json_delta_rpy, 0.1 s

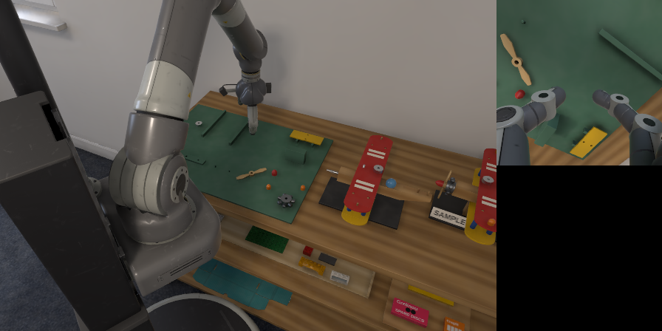R 520 352 886, 0 -1 -100, 48 88 -1, 35, tips 0 -30 175, 30 124 157, 0 28 178, -30 125 157. Base. Camera -50 -518 1636, 40 63 -67, 84 -55 -2

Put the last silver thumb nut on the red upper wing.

{"arm": {"position": {"x": -7.8, "y": 21.1, "z": -4.3}, "rotation": {"roll": 0.2, "pitch": 0.1, "yaw": 2.1}}}
